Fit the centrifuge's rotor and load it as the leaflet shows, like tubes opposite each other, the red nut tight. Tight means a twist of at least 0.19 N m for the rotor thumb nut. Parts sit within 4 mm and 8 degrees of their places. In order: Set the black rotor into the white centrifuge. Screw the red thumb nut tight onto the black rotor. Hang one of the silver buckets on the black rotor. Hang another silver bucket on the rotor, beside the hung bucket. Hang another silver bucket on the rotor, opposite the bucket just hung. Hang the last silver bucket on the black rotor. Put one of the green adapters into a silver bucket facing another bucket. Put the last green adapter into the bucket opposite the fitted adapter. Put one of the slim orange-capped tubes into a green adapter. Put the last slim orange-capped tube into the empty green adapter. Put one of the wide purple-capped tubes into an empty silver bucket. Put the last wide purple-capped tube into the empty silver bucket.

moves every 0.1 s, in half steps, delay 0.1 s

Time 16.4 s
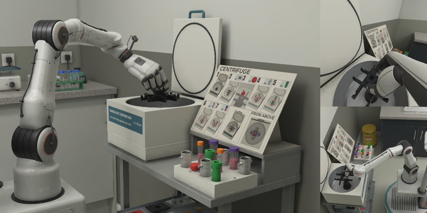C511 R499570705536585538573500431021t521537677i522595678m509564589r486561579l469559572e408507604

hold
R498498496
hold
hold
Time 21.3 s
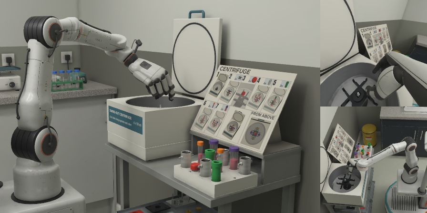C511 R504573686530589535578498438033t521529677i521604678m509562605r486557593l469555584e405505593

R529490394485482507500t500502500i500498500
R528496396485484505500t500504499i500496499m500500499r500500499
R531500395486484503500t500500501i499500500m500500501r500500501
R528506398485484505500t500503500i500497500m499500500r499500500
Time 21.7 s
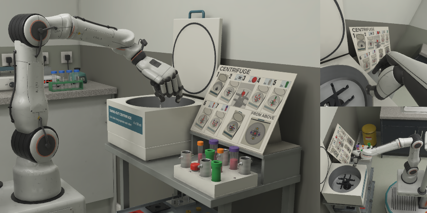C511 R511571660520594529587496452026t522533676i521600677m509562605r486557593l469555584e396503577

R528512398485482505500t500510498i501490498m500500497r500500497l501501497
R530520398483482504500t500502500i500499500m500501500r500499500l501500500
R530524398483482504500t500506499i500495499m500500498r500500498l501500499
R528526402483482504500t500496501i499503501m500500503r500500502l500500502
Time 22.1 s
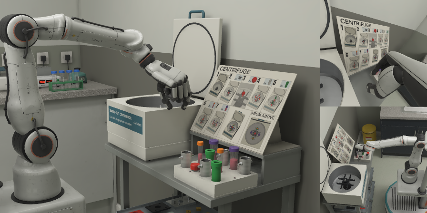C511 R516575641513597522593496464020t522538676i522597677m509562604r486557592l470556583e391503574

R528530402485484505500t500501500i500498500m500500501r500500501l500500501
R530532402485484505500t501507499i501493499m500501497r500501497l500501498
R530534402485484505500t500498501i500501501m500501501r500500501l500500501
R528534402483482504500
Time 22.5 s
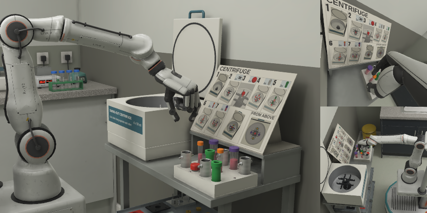C511 R522582619506599513597497477014t522542675i522592677m509562602r486558591l470556583e388504575

R528534402483482504500
R527536408483482504500
R524542420485484505500
R516554443490490503500
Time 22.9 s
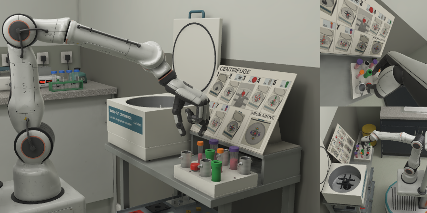C511 R528591596500600502600500493023t521536677i522598678m509562605r486557594l469556585e394503578

R509562467
R503554486498500498500
R500538496
R498520500
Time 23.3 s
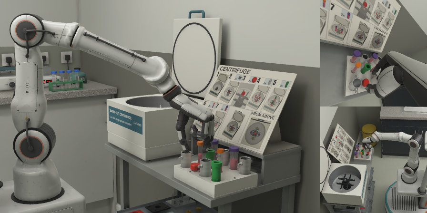C511 R529602591499600500600501495023t521536677i522598678m509562605r486557594l469556585e398503579

R498508502
R498502502
R498502500
hold
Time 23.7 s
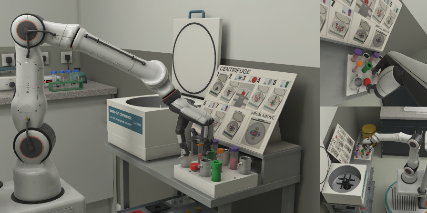C511 R529604591500600500600500494023t521536677i522598678m509562605r486557594l469556585e398503579

hold
R500498500
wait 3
R500500502
hold
hold
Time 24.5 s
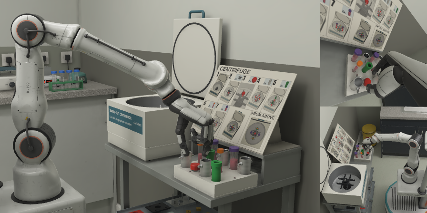C511 R529604591500600500600500494023t521536677i522598678m509562605r486557594l469556585e399503579

hold
R498510500
R498522498
R498536498
R498544498t500504500i500496500
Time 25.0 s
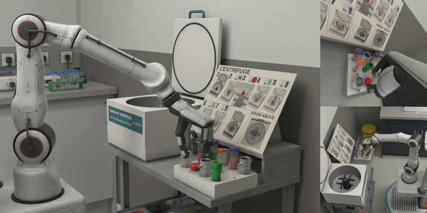C511 R529606591500600500600500494023t521536677i522598678m509562605r486557594l470556585e399503579

R498540500t500506500i500494500
R500526500t500506500i500494500
R500512500t500505500i500494500
Rt500501499i500498499
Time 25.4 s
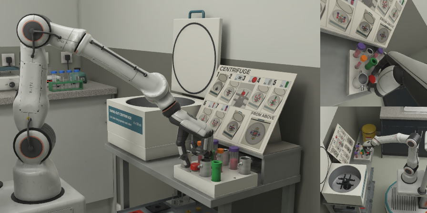C511 R529614591500600500600500494015t522541677i522593679m509562605r486557594l469556585e403503579

Rt500505498i500494498m500500499r500500498l501500499
Rt500510497i501490497m500499495r500500496l501500496
Rt501513497i502488497r500500496
Rm500500495r500500496l501501496
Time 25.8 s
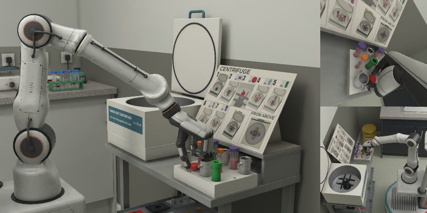C511 R529615591500600500600500494013t521542676i522591678m509562602r486557591l470556582e403503579

R498496500m500500495r500500496l501501496
R498486500i501488497r500500496
R500470500m500500496r500501496l500501497
R500448502m500500496r500501496l500501497
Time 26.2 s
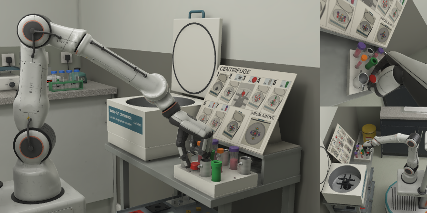C511 R529614591500600500600500494012t522543676i522591678m509562597r486557587l470557578e402503579

R497430506
R492418523500498500500m500500496r499501496l500501497
R488420543500494502500
R484432563500482502500m500501497r499502498l500501498
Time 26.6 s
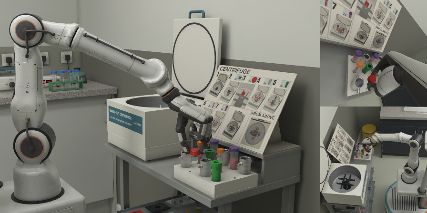C511 R529600593501600500600500495012t522542676i522590678m510562592r486558582l470558575e396503579

R480446576500472500500
R475458586500468500500m500502499r500502499
R473460594502470500500
R474462598502472502500
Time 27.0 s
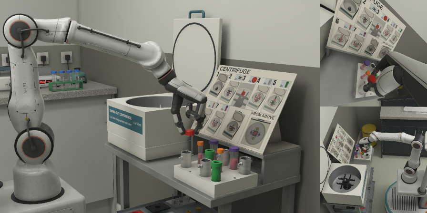C511 R525588609501600499599499512013t522543676i522590678m510563589r486560580l469559573e392503578

R474462598502472502500
R474464596502470502500
R472462596504470502500
R474464596504470500500
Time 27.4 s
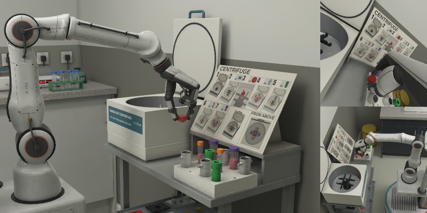C511 R519579630500600498594500533013t522543676i522590678m510564589r486560580l469559573e393503577

R474464598502470500500
R472468600502470502500
R474472600504470502500
R474476600504470500500
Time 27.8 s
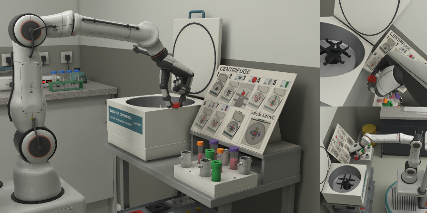C511 R514572651500600498585501553013t522543676i522590678m510564589r486560580l469559573e397503579

R474480600502472500500
R472484604502472500500
R472486604504470502500
R472488604504470500500
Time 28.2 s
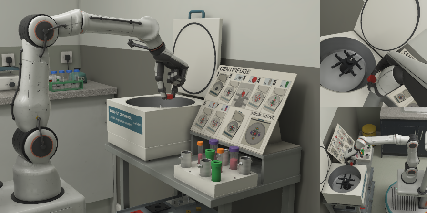C511 R508567673500600498572501569013t522543676i522590678m510564589r486560580l469559573e404503584

R474490600504470500500
R477496592504468500500
R480502580502470500500
R484522563502480500500
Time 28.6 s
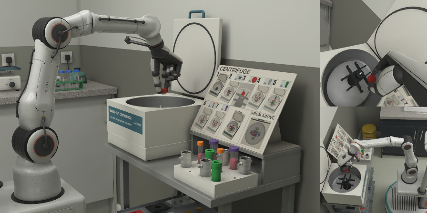C511 R503566695500600499554501584013t522543676i522590678m510564589r486560580l469559573e413506593

R488540543
R494544520
R498532504
R500520498
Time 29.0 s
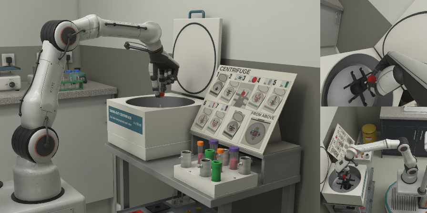C511 R500572705500600499546501589013t522543676i522590678m510564589r486560580l469559573e416507599

R500510498502500500500
hold
R498500498
Rt500511497r499501499
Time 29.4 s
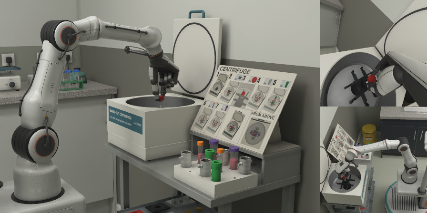C511 R500576705500600500546500589013t522543676i522590678m510564589r486560580l469559573e416507599

hold
R500498498
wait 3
R498498496
R499496494
hold
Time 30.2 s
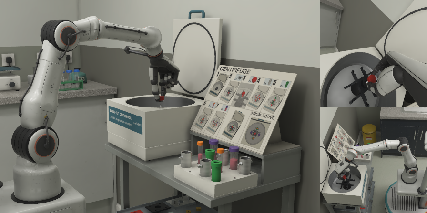C511 R500576705500600500546500589013t521543676i522590678m510564589r485561580l469559573e416507599

hold
hold
R498508498
R498516498
R500522496
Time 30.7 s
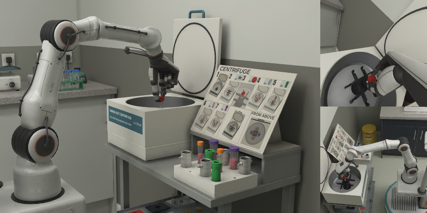C511 R500577705500600500546500589013t521543676i522590678m510564589r485561580l469559573e416507599

R500520496
R498518496
R498516498
hold
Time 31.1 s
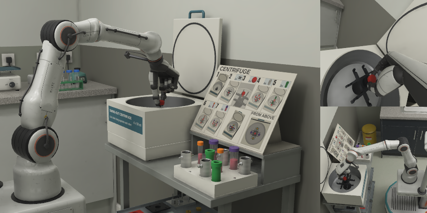C511 R500581705500600500546500589013t521543676i522591678m510564589r485561580l469559573e416507599

R498502496
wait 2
Rt501507498i501493498m500500501r500500501l500500501
Rt500499500i500501500m500500502r500499502l500499502
Rt499495500i500504500m500499504r500499503l501499503
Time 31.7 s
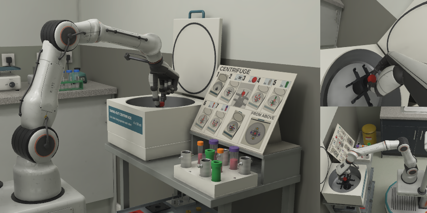C511 R500583705500600500546500589013t522543676i521592678m510564590r485560580l469559573e416507599

Rt495496500i505503500m500499504r500499503l501499503
R500498498t487500500i512499500m500500503r500500503
Rt482506500i517494500m500500503r500500502l501500502
Rt484510500i515491500r500500502
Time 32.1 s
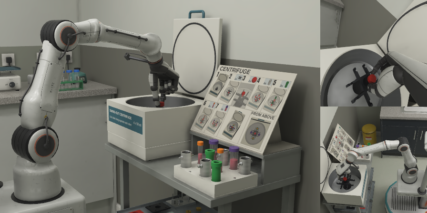C511 R500582705500600500546500589018t515540676i528595678m510563594r486559584l469558576e416507599

Rt492509500i507491500m500500502l501500502
Rt501509500i499491499r500500501
Rt507510499i495491498m500500501r500500501
Rt509506500m500500501
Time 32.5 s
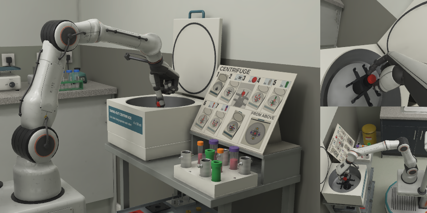C511 R500583705500600500546500589001t501551676i541584678m510563597r486559586l469558578e416507599

Ri496495499m500500501r500499501l500500501
Rt508504499i495496498m500500501
Rt510503499i494496498
Rt511503498i493496497
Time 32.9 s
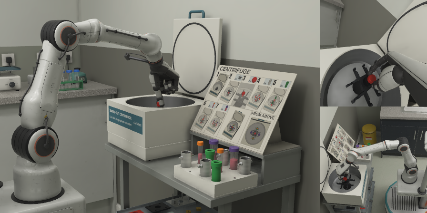C511 R500582705500600500546500589002t504550676i538584679m510563598r486559587l469558579e416507599

Rt512504498i492496497m500500501
Rt513505498i492495498r500500501
Rt512506498i492494498
Rt511508498i494492498
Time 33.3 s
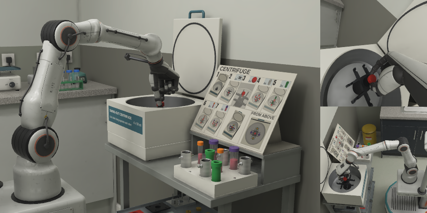C511 R500583705500600500546500589010t513545676i529590678m510563599r486558588l469558580e416508599

Rt506500500i496500500
Rt503498500i498502500
Rt501495500i499504500
Rt498496499i502502499
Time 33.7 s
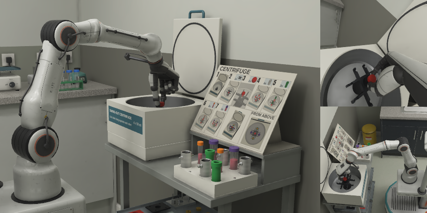C511 R500582705500600500546500589015t521542676i522593679m510563599r486558588l469558580e416507599

Rt491499500i510500500
Rt484505500i516495500
Rt482509500i517492500
Rt488510499i510491499
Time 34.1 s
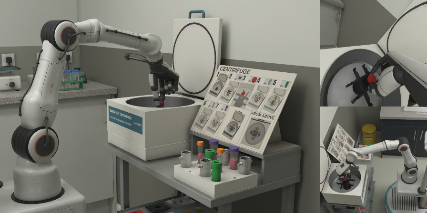C511 R500582705500600500546500589017t511540676i532594679m510563599r486558588l469558580e416507599

Rt498509500i502492499
Rt505509500i496491499
Rt508509499i495491498
Rt508505500i495494499
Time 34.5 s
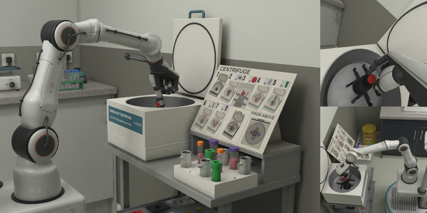C511 R500582705500600500546500589001t502551676i541583678m510563599r486558588l469558580e416507599

Rt508504499i495495498
Rt509504499i494496498
Rt511504499i493496498
Rt513504499i493496498
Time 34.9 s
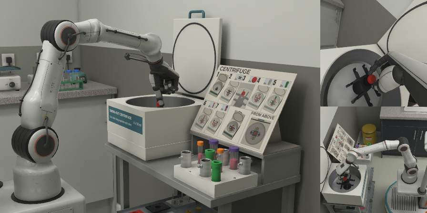C511 R500582705500600500546500589004t504549676i537585679m510563599r486558588l469558580e416507599

Rt514505498i492495497
Rt513506498i492493497
Rt512508497i493492497
Ri495491498
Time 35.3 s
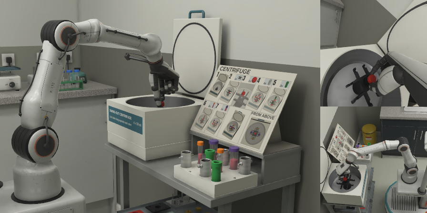C511 R500583705500600500546500589013t515543676i527592679m510563599r486558588l469558580e416507599

Rt504500500i497500500
Rt501497500i499503500
Rt499496500i501503500
Rt494498499i507501499
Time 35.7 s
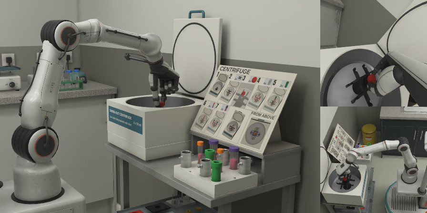C511 R500583705500600500546500589016t521541676i521594679m510563599r486558588l469558580e416507599

Rt486502500i514497500
Rt482508500i517493500
Rt485510500i514491500
Rt494510499i505491499
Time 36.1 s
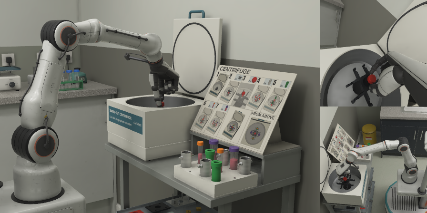C511 R500582705500600500546500589012t504544676i539590679m510563599r486558588l469558580e416507599

Rt503509499i498491498
Rt507509499i494491498
Rt508506500
Rt509505500i496495499
